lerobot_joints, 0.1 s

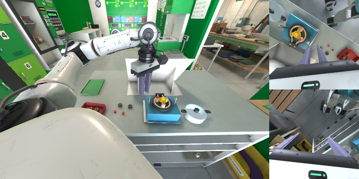R joints -27 125 50 99 -56 101 -145, 397 -333 1138, 0 0 -100, 0 100 0, 128. L joints 101 63 -81 113 -78 105 -42, 402 294 1022, 1 0 -100, -100 6 -1, 26. Torso joints 341. Base. Head 48 39. Camera 127 64 1322, 52 58 -63, 74 -67 0
{"right_j1.pos": -26.6, "right_j2.pos": 125.0, "right_j3.pos": 49.7, "right_j4.pos": 98.8, "right_j5.pos": -55.9, "right_j6.pos": 100.7, "right_j7.pos": -145.2, "right_grip.pos": 100, "left_j1.pos": 100.7, "left_j2.pos": 63.1, "left_j3.pos": -81.0, "left_j4.pos": 112.6, "left_j5.pos": -78.4, "left_j6.pos": 104.6, "left_j7.pos": -41.9, "left_grip.pos": 20, "t1.pos": 341.3, "forward.pos": 0.0, "left.pos": 0.0, "turn_left.pos": 0.0, "pan.pos": 47.9, "tilt.pos": 38.9}

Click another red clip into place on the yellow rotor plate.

{"right_j1.pos": -26.6, "right_j2.pos": 125.1, "right_j3.pos": 49.7, "right_j4.pos": 98.9, "right_j5.pos": -55.9, "right_j6.pos": 100.7, "right_j7.pos": -145.2, "right_grip.pos": 100, "left_j1.pos": 98.3, "left_j2.pos": 73.3, "left_j3.pos": -80.6, "left_j4.pos": 121.7, "left_j5.pos": -78.4, "left_j6.pos": 103.2, "left_j7.pos": -41.9, "left_grip.pos": 20, "t1.pos": 341.3, "forward.pos": 0.0, "left.pos": -0.1, "turn_left.pos": 0.0, "pan.pos": 47.9, "tilt.pos": 38.9}
